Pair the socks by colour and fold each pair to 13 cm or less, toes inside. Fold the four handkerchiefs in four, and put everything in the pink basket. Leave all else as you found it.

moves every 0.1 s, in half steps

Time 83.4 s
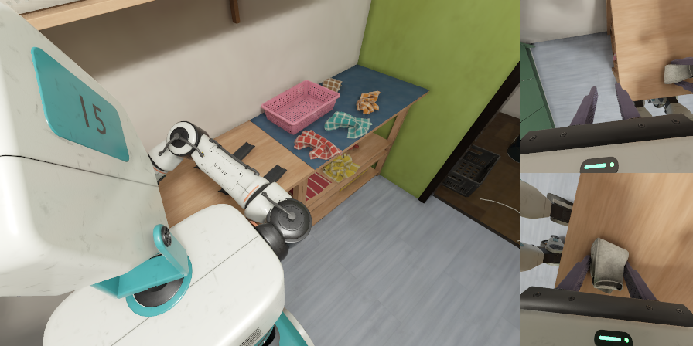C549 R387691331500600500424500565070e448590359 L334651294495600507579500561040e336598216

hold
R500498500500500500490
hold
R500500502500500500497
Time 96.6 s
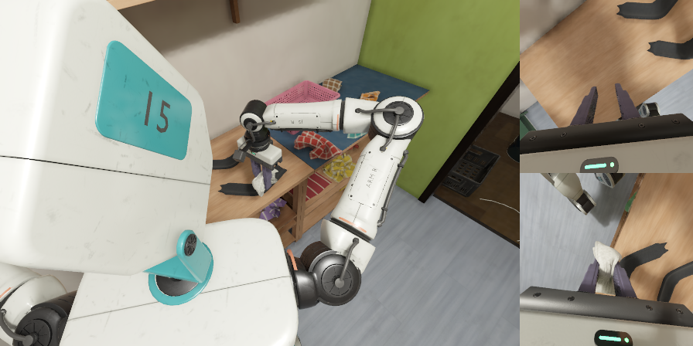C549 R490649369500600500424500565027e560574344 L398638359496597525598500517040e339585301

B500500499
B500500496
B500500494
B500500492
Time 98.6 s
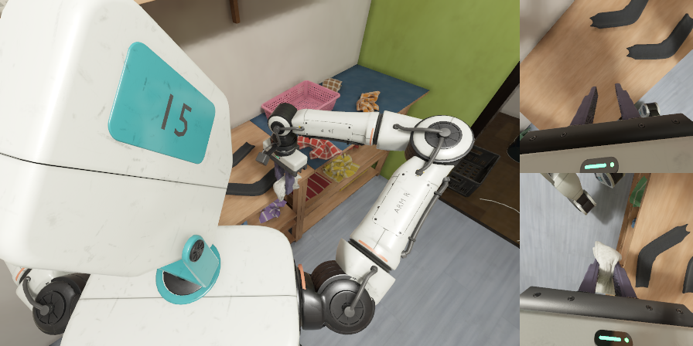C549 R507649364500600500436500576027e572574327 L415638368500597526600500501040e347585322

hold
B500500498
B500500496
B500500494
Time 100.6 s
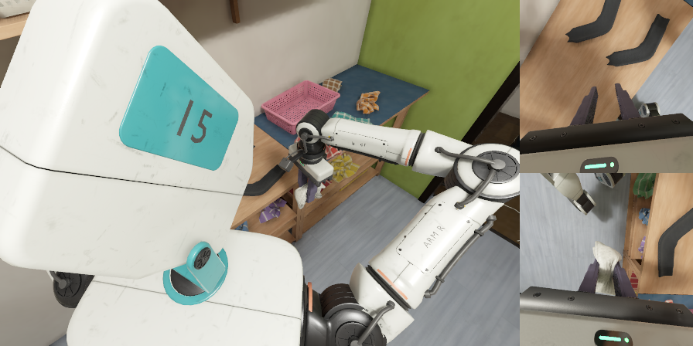C549 R523649355500600500449500586027e581574308 L433638375504597525599500484040e358585340

hold
B500500499
B500500498
B500500495
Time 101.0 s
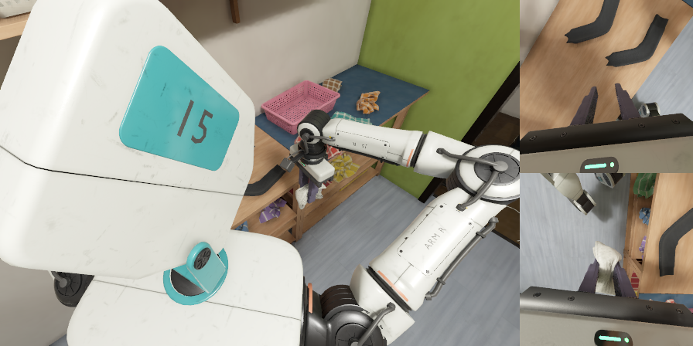C549 R524649355500600500450500587027e581574307 L434638376505597525599500483040e359585341

B500500492
B500500490
B500500488
B500500486
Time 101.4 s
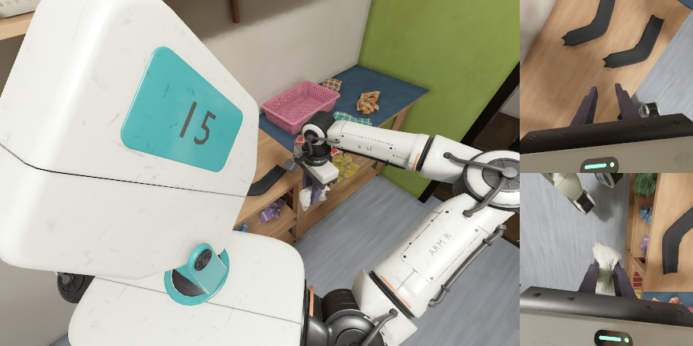C549 R527649353500600500452500588027e583574304 L437638376505597525598500480040e361585344

B500500485
B500500485
B500500484
B500500483
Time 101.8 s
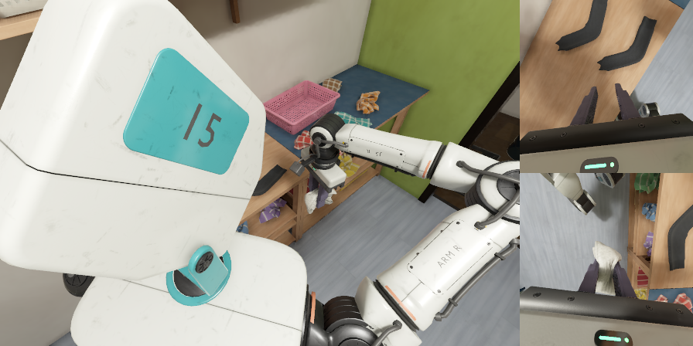C549 R531649350500600500457500590027e584574298 L443638378506597525597500476040e365585349

B500500483
B500500484
B500500486
B500500487
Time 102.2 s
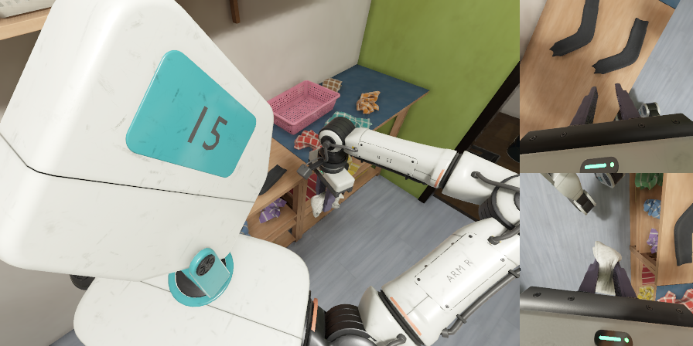C549 R535649346500600500461500592027e586574292 L448638379508597524596500471040e369585354

B500500489
B500500490
B500500493
B500500495
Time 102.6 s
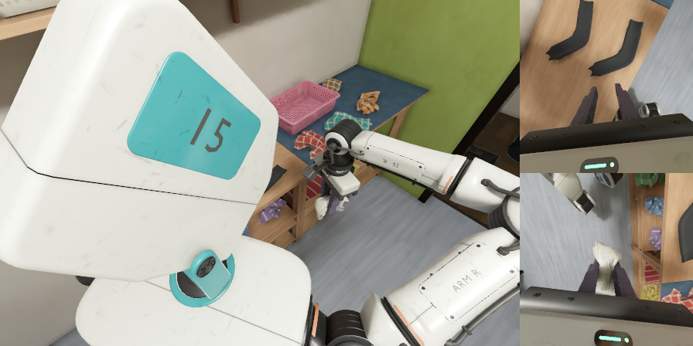C549 R538649344500600500464500593027e587574288 L452638379508597524595500468040e372585357

hold
B500500499
B500500497
B500500495
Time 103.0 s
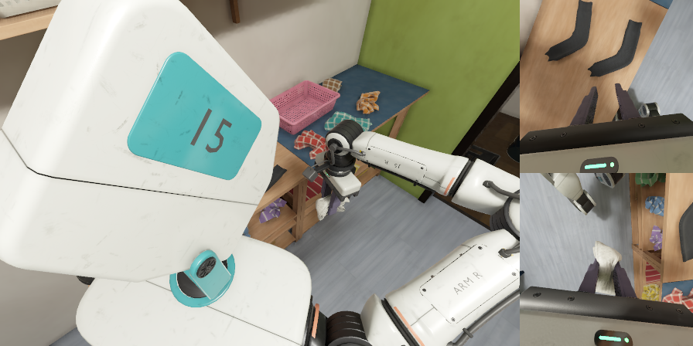C549 R538649344500600500465500594027e587574287 L453638379509597524595500467040e373585357

B500500492
B500500490
B500500488
B500500487
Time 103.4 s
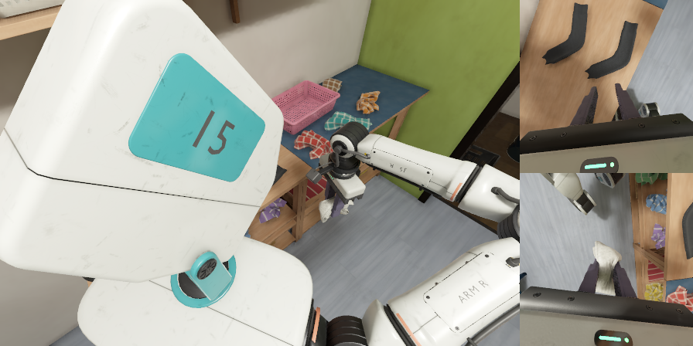C549 R540649342500600500467500595027e588574284 L456638379509597524594500465040e376585360

B500500485
B500500484
B500500484
B500500484
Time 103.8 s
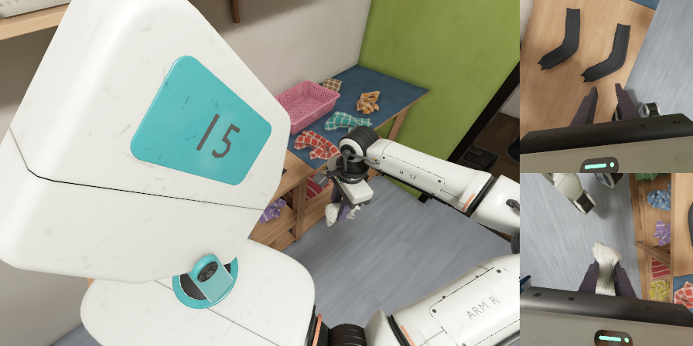C549 R544649338500600500472500596027e588574278 L462638380510597523592500460040e380585364

B500500483
B500500484
B500500485
B500500487
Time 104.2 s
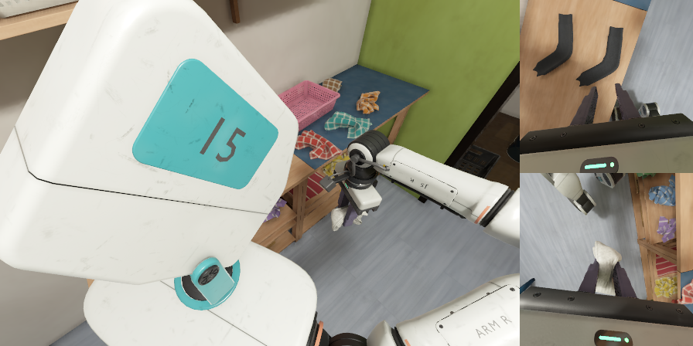C549 R548649334500600500477500597027e589574272 L467638380511597523590500456040e385585368

B500500489
B500500491
B500500492
B500500495
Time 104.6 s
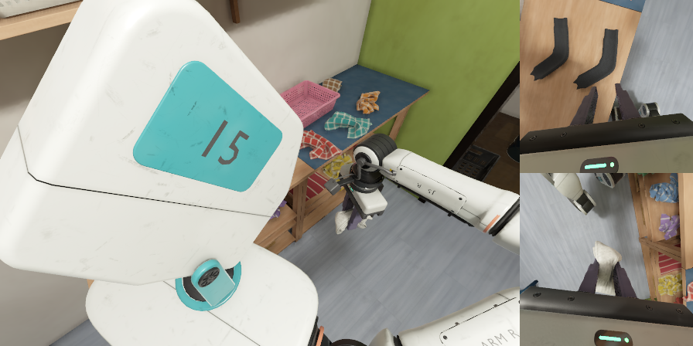C549 R550649331500600500480500598027e589574268 L471638380512597522588500453040e389585371

B500500497
hold
B500500498
B500500495
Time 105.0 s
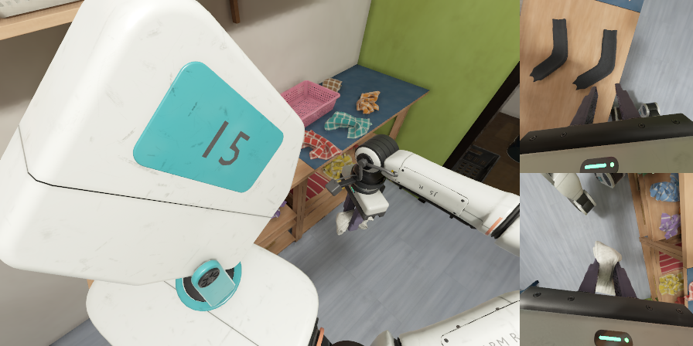C549 R550649331500600500480500598027e589574267 L472638380512597522588500452040e389585371

B500500492
B500500490
B500500488
B500500487
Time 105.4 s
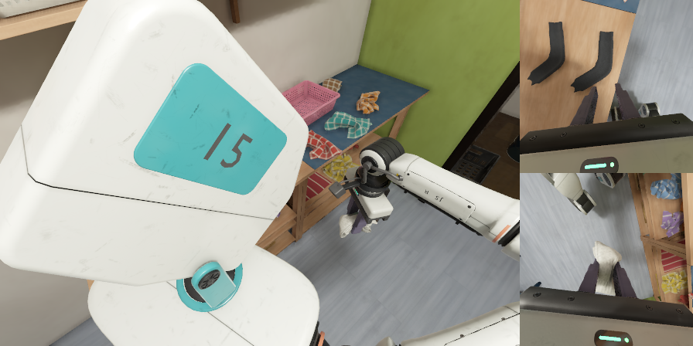C549 R552649328500600500483500599027e589574264 L475638379513597522586500450040e393585373

B500500485
B500500484
B500500484
B500500484
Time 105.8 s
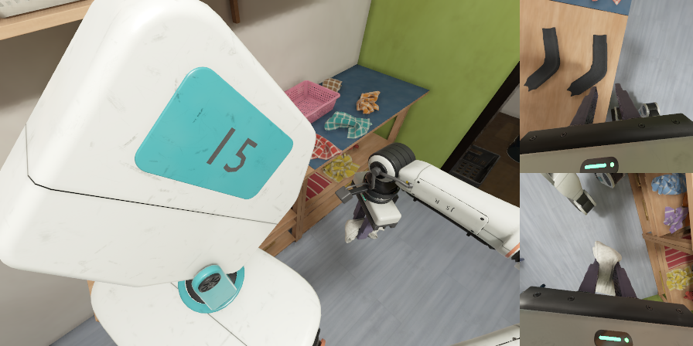C549 R555649324500600500488500599027e589574258 L481638379514597521584500446040e398585377

B500500483
B500500484
B500500485
B500500487
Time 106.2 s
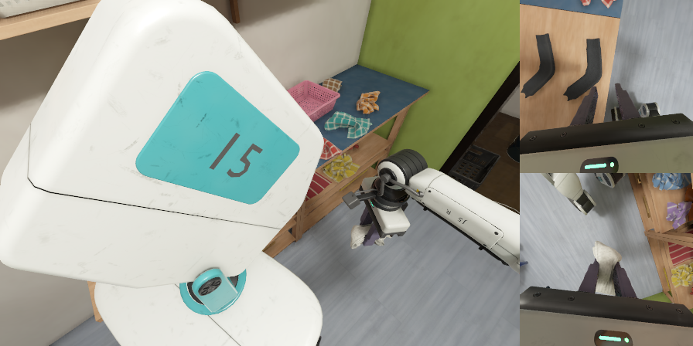C549 R558649319500600500493500600027e589574252 L486638378515597521581500442040e404585380

B500500489
B500500491
B500500493
B500500495
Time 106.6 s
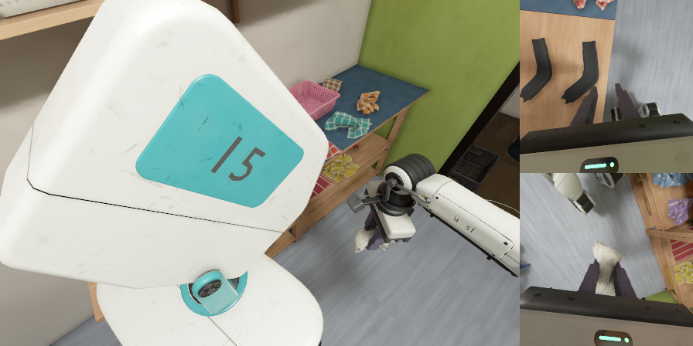C549 R560649317500600500496500600027e588574248 L490638377516597520579500439040e407585382

hold
B500500498
B500500495
B500500490
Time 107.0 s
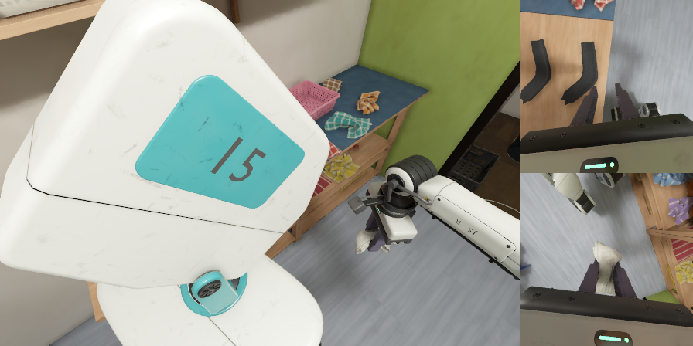C549 R560649316500600500497500600027e588574247 L491638377516597520579500438040e408585382

B500500486
B500500483
B500500480
B500500477
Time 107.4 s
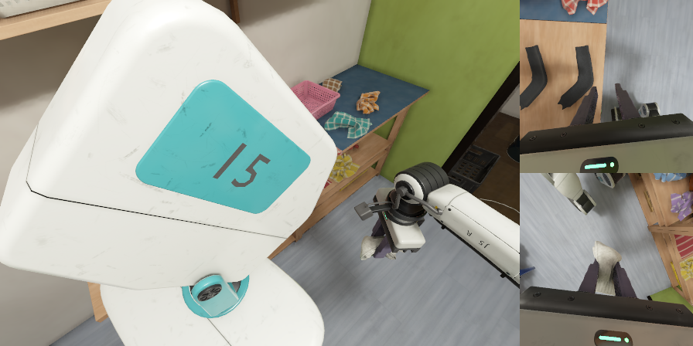C549 R562649312500600500501500600027e587574240 L496638376517597519576500435040e414585385

B500500475
B500500474
B500500474
B500500474
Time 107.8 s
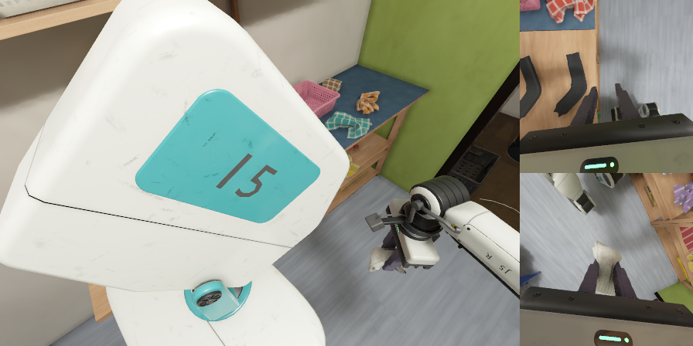C549 R566649303500600500510500600027e585574231 L505638373518597518570500429040e424585389

B500500476
B500500478
B500500481
B500500484
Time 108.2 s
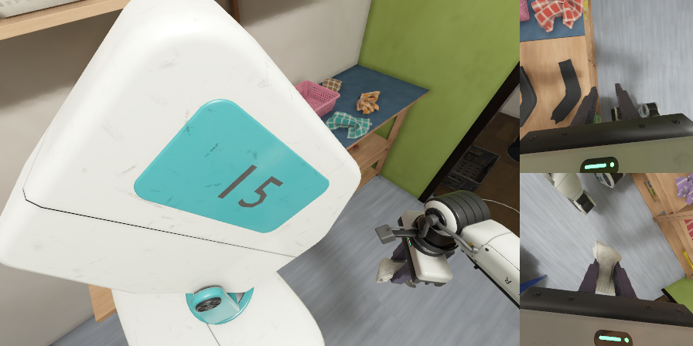C549 R569649296500600500517500599027e582574223 L513638370519597517565500424040e433585391

B500500488
B500500493
B500500497
hold
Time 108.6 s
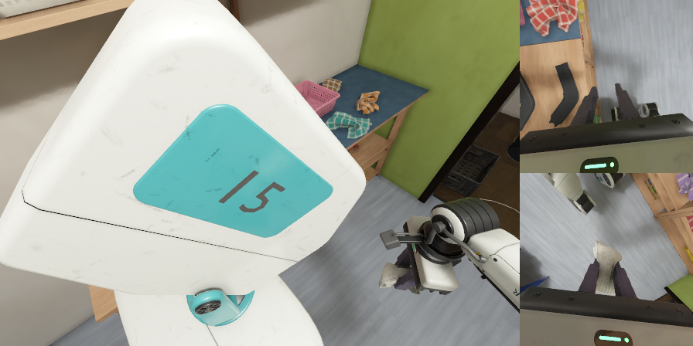C549 R569649293500600500519500598027e581574220 L515638368520597516563500423040e436585392

B502500500
B503500500
B505500500
B506500500
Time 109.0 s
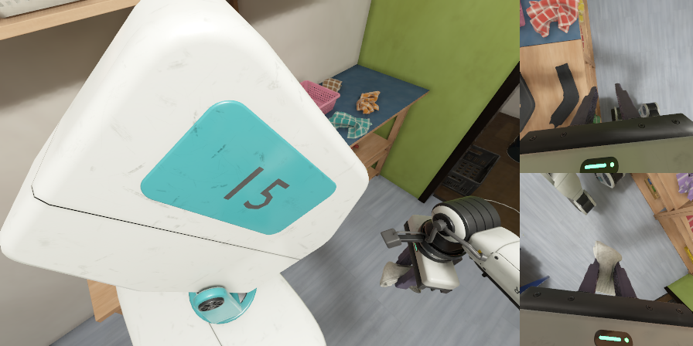C549 R570649294500600500519500598027e582574220 L516638369520597516563500422040e437585393

B507500500
B507500500
B508500500
B509500500
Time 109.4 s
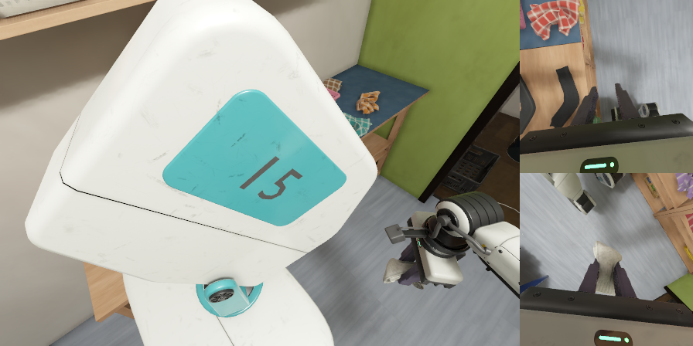C549 R573649296500600500519500598027e585574223 L519638371520597516563500423040e439585395

B510500500
B510500500
B510500500
B511500500
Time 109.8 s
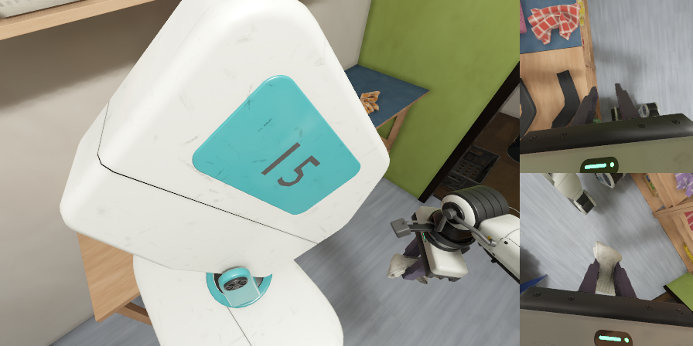C549 R576649299500600500519500598027e588574225 L522638374520597516563500423040e443585397

B511500500
B510500500
B509500500
B508500501
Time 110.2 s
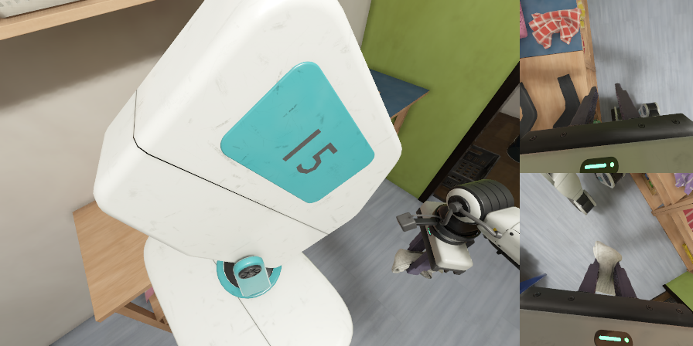C549 R580649302500600500519500598027e592574228 L526638377520597516563500423040e446585400

B507500501
B506500500
B506500499
B505500500
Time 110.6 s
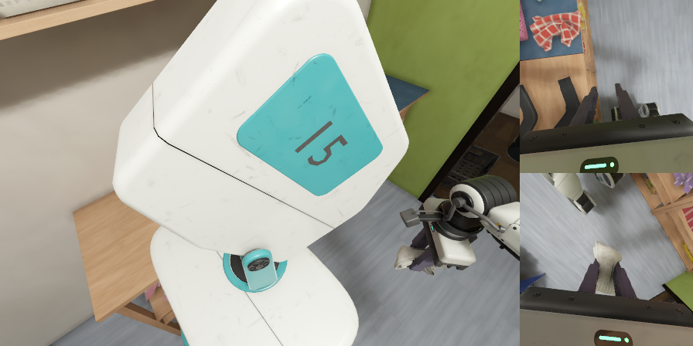C549 R582649304500600500519500598027e594574230 L528638379520597516563500423040e449585402

hold
B501500500
hold
B502500500
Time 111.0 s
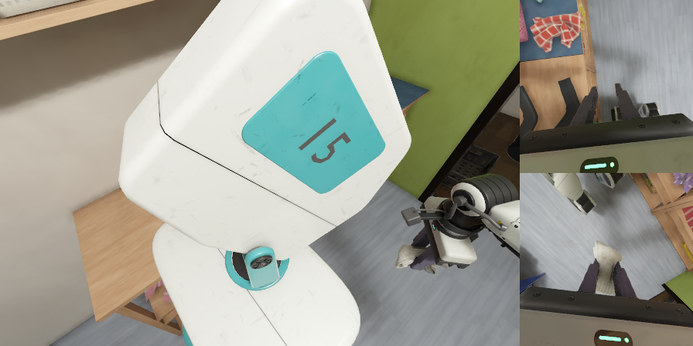C549 R583649304500600500519500598027e595574231 L528638379520597516563500423040e449585403

B503500500
B504500500
B505500500
B507500500
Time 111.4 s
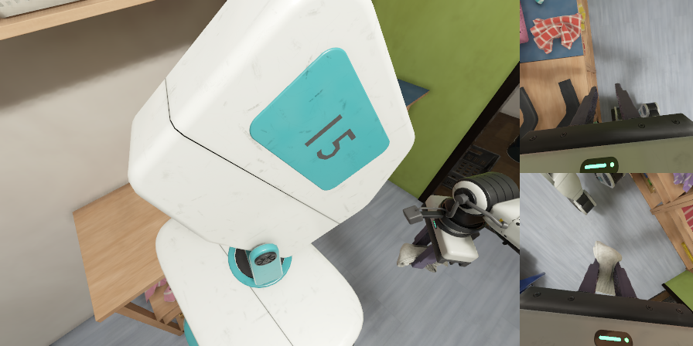C549 R584649305500600500519500598027e596574232 L530638380520597516563500423040e450585404

B508500500
B509500500
B509500500
B509500500
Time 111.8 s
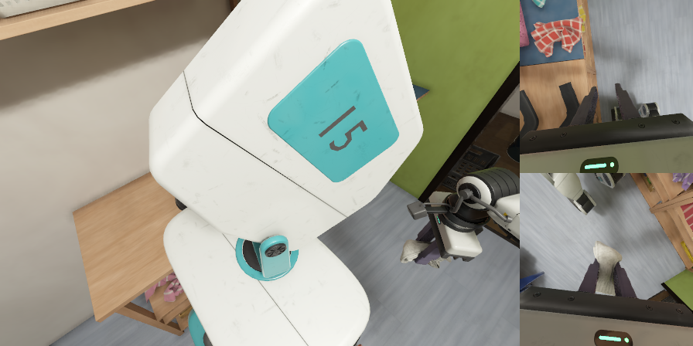C549 R587649308500600500519500598027e599574234 L533638383520597516563500423040e453585406

B510500500
B510500500
B510500500
B510500500
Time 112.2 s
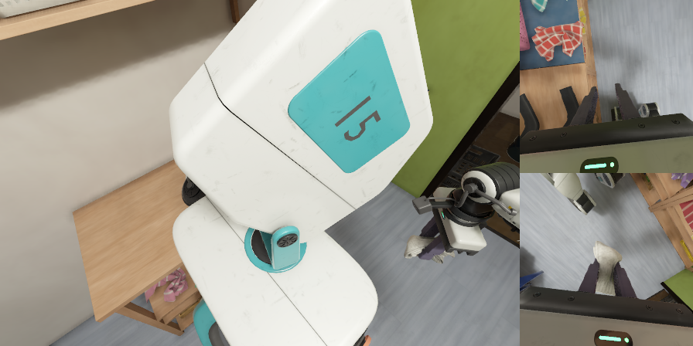C549 R590649310500600500519500598027e602574237 L536638385520597516563500423040e457585409

B509500501
B508500501
B508500500
B507500500
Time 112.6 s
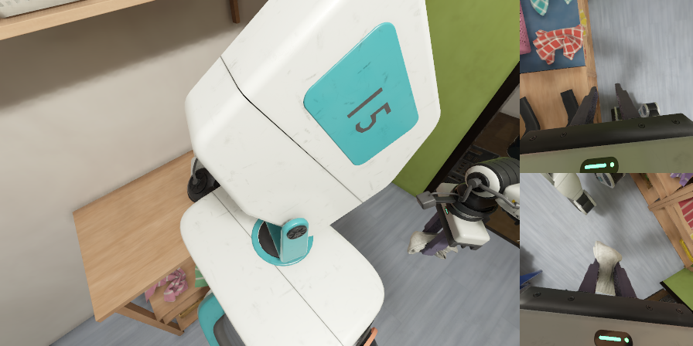C549 R593649313500600500519500598027e605574239 L539638388520597516563500423040e460585411

B505500500
B503500500
B502500500
hold
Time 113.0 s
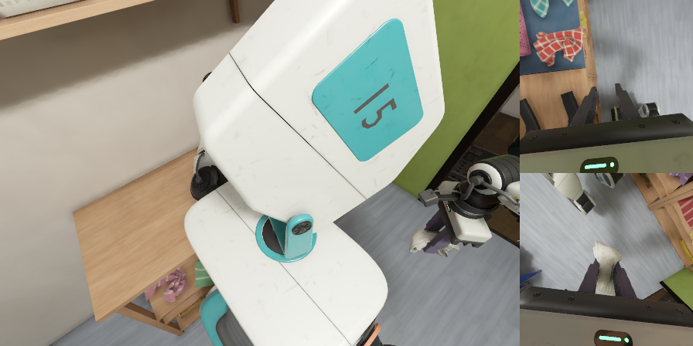C549 R595649314500600500519500598027e607574240 L540638389520597516563500423040e461585412

B501500500
B502500500
B504500500
B505500500
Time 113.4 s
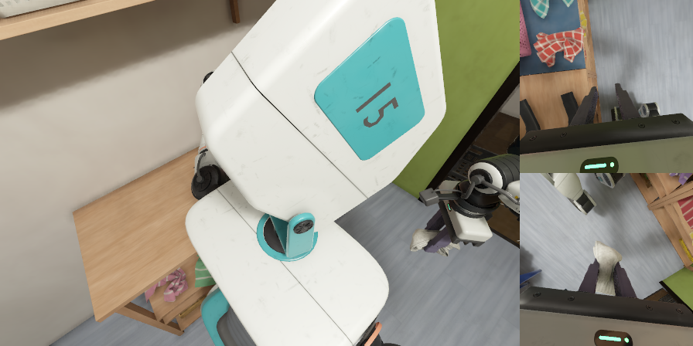C549 R595649315500600500519500598027e607574241 L541638389520597516563500423040e462585413

B506500500
B507500500
B509500500
B509500500
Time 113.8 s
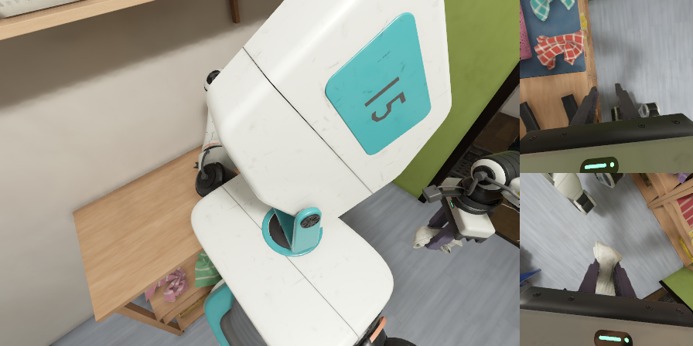C549 R598649316500600500519500598027e610574243 L543638391520597516563500423040e464585415

B510500500
B510500500
B510500500
B510500500
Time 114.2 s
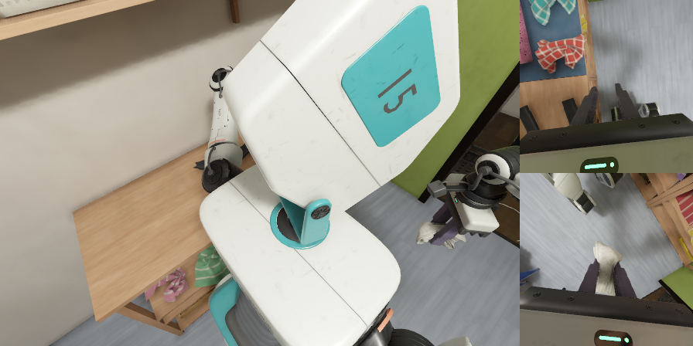C549 R601649319500600500519500598027e613574246 L547638394520597516563500423040e467585417

B510500500
B509500500
B508500500
B508500500
